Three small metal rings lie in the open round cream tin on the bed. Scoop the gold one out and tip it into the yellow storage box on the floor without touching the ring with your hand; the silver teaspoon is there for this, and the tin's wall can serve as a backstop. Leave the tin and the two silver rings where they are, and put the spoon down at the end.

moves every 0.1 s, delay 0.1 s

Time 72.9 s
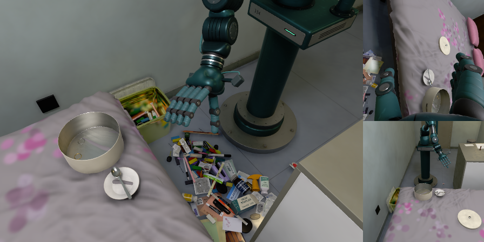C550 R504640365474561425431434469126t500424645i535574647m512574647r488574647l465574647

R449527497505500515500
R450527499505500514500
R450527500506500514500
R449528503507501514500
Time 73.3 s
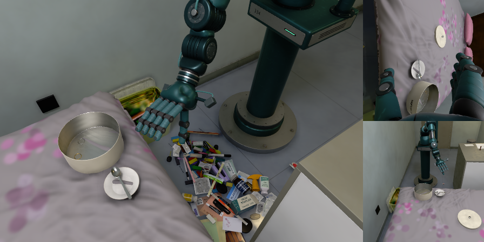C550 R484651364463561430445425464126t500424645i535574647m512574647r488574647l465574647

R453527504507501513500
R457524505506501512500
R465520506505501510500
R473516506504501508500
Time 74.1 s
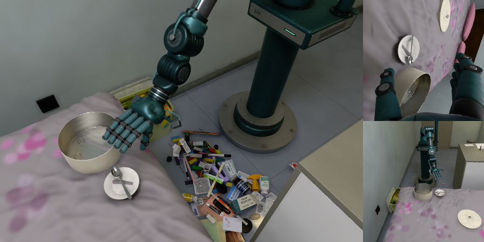C550 R459665367449559437463419455126t500424645i535574647m512574647r488574647l465574647

R489505499500502500500
R477511498500503500500
R467516496500504500500
R465516493500503500500
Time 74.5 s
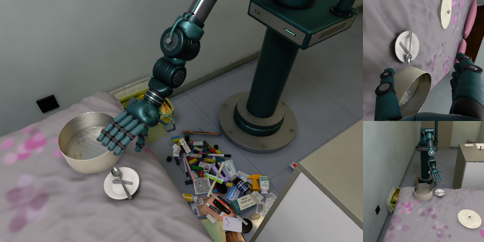C550 R454668366447559439462419455126t500424645i535574647m512574647r488574647l465574647

R466515490500502500500
R469513489
R475510488
R479508489
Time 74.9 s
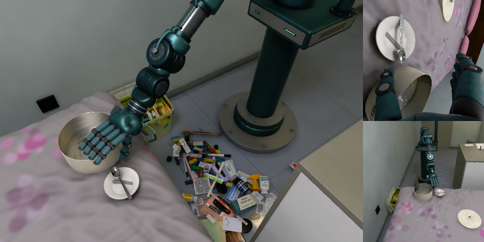C550 R441673363446559440460420456126t500424645i535574647m512574647r488574647l465574647

R485505489
R490502489
R496500489
R500499491
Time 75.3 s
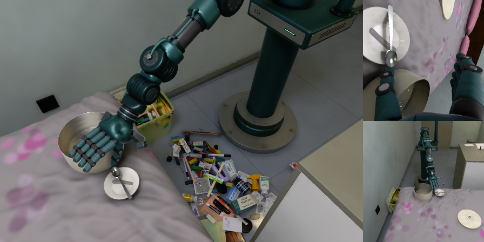C550 R435675358446559440460419456126t500424645i535574647m512574647r488574647l465574647

R501497492
R501496492
R502495489
R503496485499501501500
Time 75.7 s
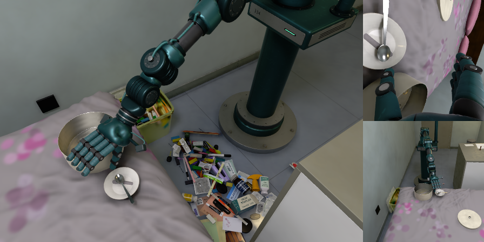C550 R436674355446559440460419456126t500424645i535574647m512574647r488574647l465574647

R504497481497501502500
R506500479495500504500
R508501480493500507500
R512503481491500509500
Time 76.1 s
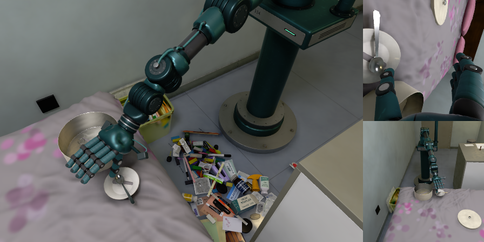C550 R437673348444555438463416460126t500424645i535574647m512574647r488574647l465574647

R514506483491500508500
R513509486493500506500
R513507489497503503500
R513504492500506499500
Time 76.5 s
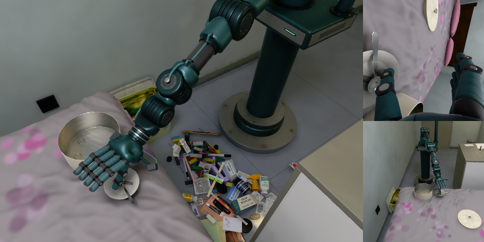C550 R442675341439542433471409469126t500424645i535574647m512574647r488574647l465574647

R513501495502509495500
R510502501503512492500
R508502507503515490500
R506502512501518490500
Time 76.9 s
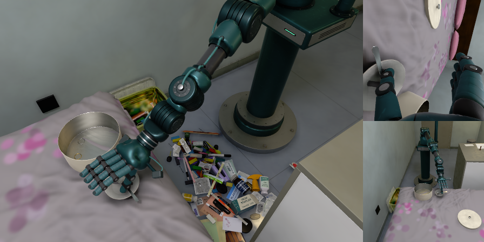C550 R447676340434549443461413471126t500424645i535574647m512574647r488574647l465574647

R503501517500519491500
R500502520498519492500
R497501522497519494500
R497502521496518496500
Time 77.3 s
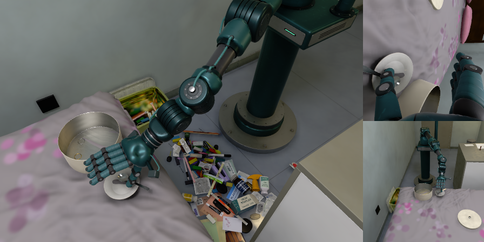C550 R447677347428556459445418485126t500424645i535574647m512574647r488574647l465574647

R497500519495517498500
R497500518494516499500
R500495513493515500500
R503491510493514500500
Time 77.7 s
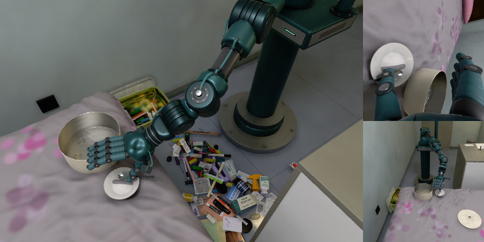C550 R446677355422556472441419504126t500424645i535574647m512574647r488574647l465574647

R507485511491514501500
R510482516490515501500
R516484520489516501500
R522491521489515502500
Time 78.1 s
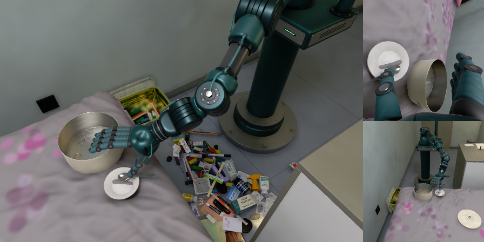C550 R449671360417552480444421526126t500424645i535574647m512574647r488574647l465574647

R527498519488515503500
R530502515488515504500
R535506509487515504500
R539509503487514505500
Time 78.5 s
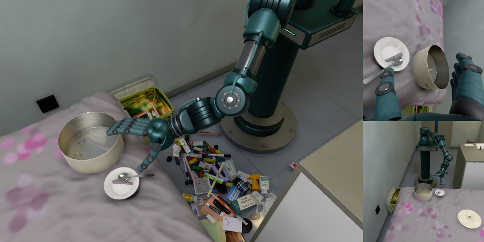C550 R459670367412546489455425549126t500424645i535574647m512574647r488574647l465574647

R545513496487514506500
R548516490487513506500
R544517487489511506500
R536516486491508505500
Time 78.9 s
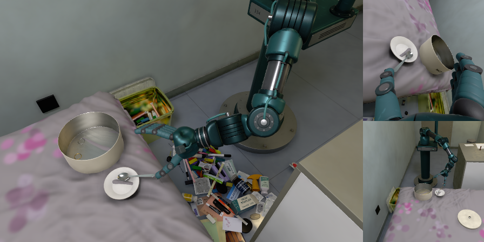C550 R477675365408538498471434569126t500424645i535574647m512574647r488574647l465574647

R523511491495504504500
R509504496
hold
R500501500500500500500
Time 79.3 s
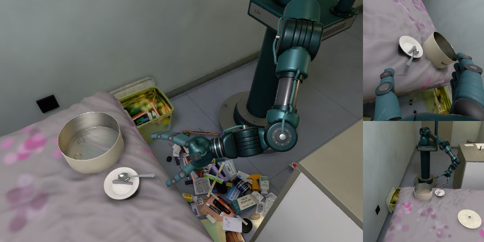C550 R484678362406534500477437574126t500424645i535574647m512574647r488574647l465574647

hold
hold
R500500500t500497497i500513494m500497500r500497500l500513494
Rt500507502i500519490m500483505r500483505l500519490
Rt500520506i500518489m500480505r500480505l500518489
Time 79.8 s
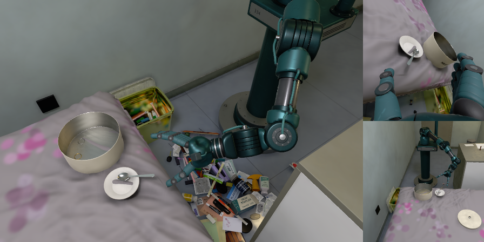C550 R484678362406534500477437574126t500424644i535579644m512572647r488572647l465579644

Rt500523507i500518488m500480504r500480504l500518488
Rt500521506i500514489m500480503r500480503l500514489
Rt500516503i500510492m500481501r500481501l500510492
Rt500512501m500484500r500484500
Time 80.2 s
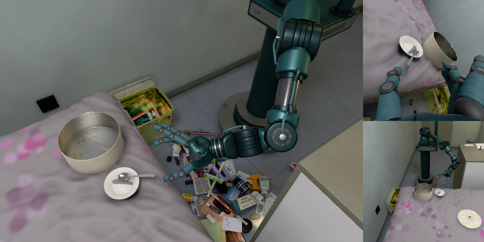C550 R484678362406534500477437574087t500443650i535601630m512548652r488548652l465601630

Rt500510500i500504496m500489499r500489499l500504496
Rt500510499m500491498r500491498
Rt500512499m500493498r500493498
Rt500513498m500493498r500493498
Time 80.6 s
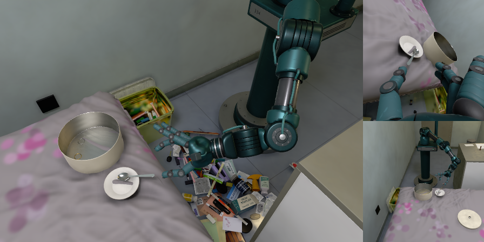C550 R484678362406534500477437574061t500453651i535601631m512533651r488533651l465601631

Rt500513497i500504496m500494497r500494497l500504496
Rt500513496m500494497r500494497
R496501497500499500500t500512495m500495497r500495497
R488503492500496500500t500510496
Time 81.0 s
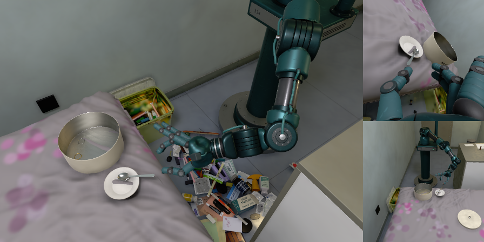C550 R484678362406534500477437574040t500467648i535602630m512525648r488525648l465602630

R480506488500493500500
R475508486500490500500
R476510486499489500500
R479513487499490500500
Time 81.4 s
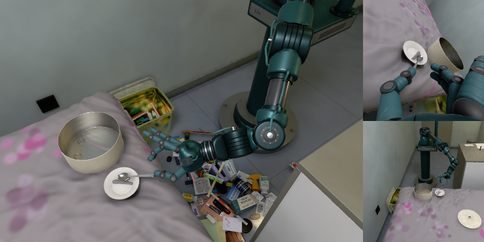C550 R476681358406534491470437571031t500474645i535602630m512523647r488523647l465602630

R485515491500492500500
R492516498500495500500
R497512504
R501507508
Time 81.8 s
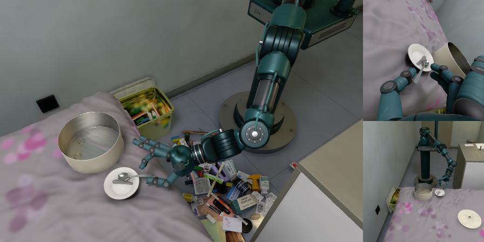C550 R471686355408534483464437569030t500474645i535602630m512523646r488523647l465602630

R501502510
R501501511
R501500508
hold
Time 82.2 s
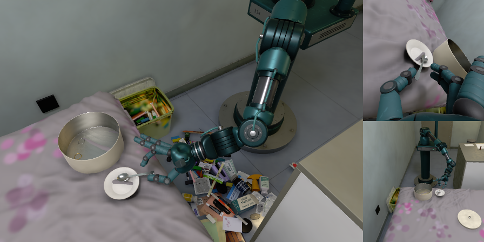C550 R472687359408534482464437569030t500474645i535602630m512523646r488523647l465602630

R500500501
hold
hold
hold
R502504501500501500500
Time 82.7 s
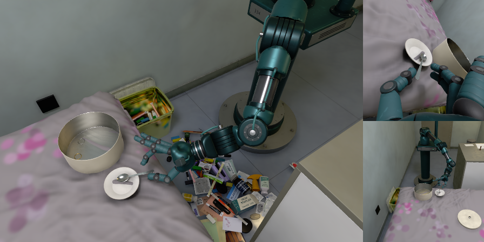C550 R472687360408534482464437569030t500474645i535602630m512523646r488523647l465602630

R503509502500503500500
R504511502500504500500
R503509502500503500500
hold
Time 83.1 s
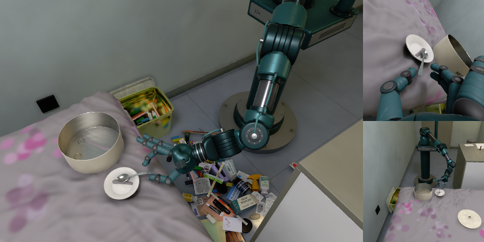C550 R473690360407534485466437570030t500474645i535602630m512523646r488523647l465602630

hold
R501500499
hold
hold
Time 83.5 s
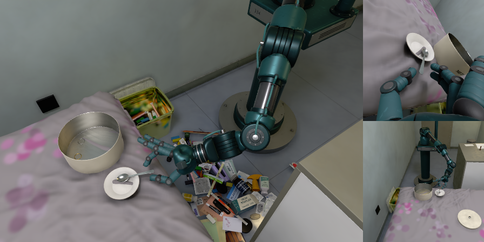C550 R473691360407534486466437570030t500474645i535602630m512523646r488523647l465602630

Rt500519498m500487498r500487498
Rm500485496r500485496
Rm500485496r500485496
Rm500486495r500486495
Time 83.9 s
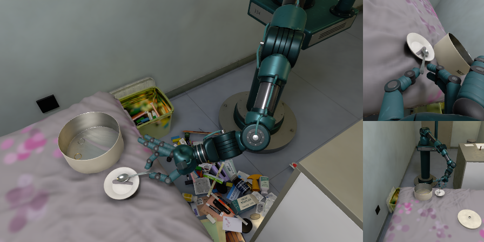C550 R473691360407534486466437570013t500483644i535602630m512515645r488515645l465602630

Rm500489497r500489497
hold
Rt500504499m500491497
Rt500506498m500488495
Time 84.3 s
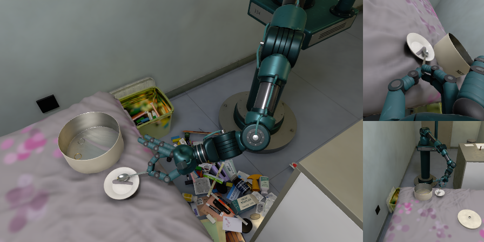C550 R473691360407534486466437570000t500491644i535602630m512503642r488502642l465602630

Rt500508497m500486493
Rt500511495m500485491
R500500500t500513494m500484490
Rt500515493
